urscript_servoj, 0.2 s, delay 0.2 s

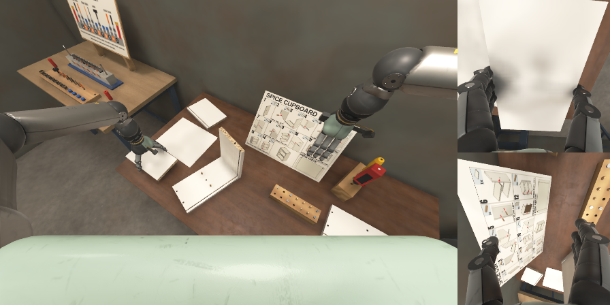R joints 123 60 -129 121 -69 -6 -7, 502 -346 284, 24 -8 -97, -86 44 -25, 126, tips 0 -72 146, 23 75 146, 0 73 147, -23 75 146. L joints 80 47 -116 75 -56 2 85, 554 389 55, 2 -1 -100, -83 56 -2, 126, tips 0 77 144, 23 -71 147, 0 -70 146, -23 -70 146. Torso joints 841. Base. Head 0 57. Camera 126 0 773, 54 0 -84, 0 -100 0
servoj([2.1386, 1.0534, -2.2553, 2.1046, -1.2095, -0.1085, -0.1268]) # right
rq_move(0) # right
set_thumb([0.000, -0.072, 0.146]) # right
set_index([0.023, 0.075, 0.146]) # right
set_middle([0.000, 0.073, 0.147]) # right
set_ring([-0.023, 0.075, 0.146]) # right
servoj([1.4043, 0.8264, -2.0165, 1.3032, -0.9713, 0.0276, 1.4856]) # left
rq_move(0) # left
set_thumb([0.000, 0.077, 0.144]) # left
set_index([0.023, -0.071, 0.147]) # left
set_middle([0.000, -0.070, 0.146]) # left
set_ring([-0.023, -0.070, 0.146]) # left
set_torso([0.841])
set_base([0.000, 0.000, 0.0000])
set_head([0.0008, 1.0004])

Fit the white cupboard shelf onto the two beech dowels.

servoj([2.1347, 1.0421, -2.2443, 2.1204, -1.2138, -0.1053, -0.0808]) # right
set_thumb([0.000, -0.069, 0.145]) # right
set_index([0.023, 0.071, 0.147]) # right
set_middle([0.000, 0.071, 0.147]) # right
set_ring([-0.023, 0.071, 0.147]) # right
servoj([1.4115, 0.8332, -2.0069, 1.3463, -0.9856, 0.0061, 1.5132]) # left
rq_move(22) # left
set_thumb([0.000, 0.022, 0.151]) # left
set_index([0.023, -0.046, 0.152]) # left
set_middle([0.000, -0.042, 0.151]) # left
set_ring([-0.023, -0.041, 0.150]) # left
set_base([0.000, 0.000, 0.0004])
